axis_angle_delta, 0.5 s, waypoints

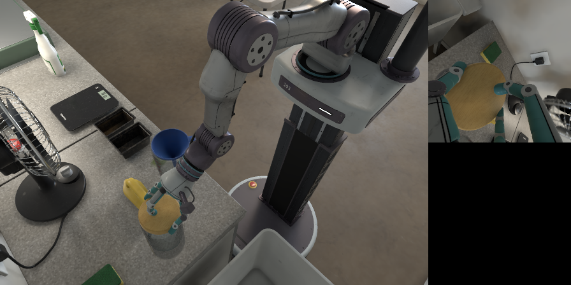R 576 -39 218, 79 -6 -61, 25 -87 41, 68, tips 0 -58 122, -2 -1 111, -54 31 122. Camera 674 256 858, -43 -44 -79, -73 68 2

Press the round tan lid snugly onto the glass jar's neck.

position: 0.4 0.3 -1.1; rotation: -0.48 0.73 0.49 4.6; gripper: 5.3; thumb: -0.2 2.8 0.0; index: 0.0 0.0 0.0; middle: 5.3 -1.5 -0.8
